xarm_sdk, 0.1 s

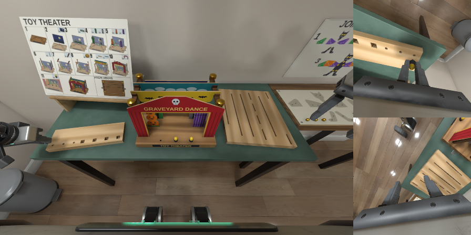R 290 -365 283, -1 0 -100, 71 70 -1, 60. L 356 520 70, 34 6 -94, -17 99 0, 16. Base. Head 0 52. Camera 115 0 529, 61 0 -79, 0 -100 0
right.set_servo_cartesian([289.6, -365.3, 282.9, -179.6, -0.2, 134.5])
right.set_gripper_position(466)
left.set_servo_cartesian([356.2, 520.2, 69.9, -179.7, 20.3, -170.0])
left.set_gripper_position(123)
base.move(0.0, 0.0, 0.0)
head.move(0.1, 52.1)

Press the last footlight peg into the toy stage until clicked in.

right.set_servo_cartesian([289.7, -365.2, 282.9, -179.6, -0.2, 134.5])
left.set_servo_cartesian([355.2, 495.2, 76.8, -179.7, 20.3, -170.5])
left.set_gripper_position(2)
base.move(0.1, 0.0, 0.0)
head.move(0.0, 52.0)
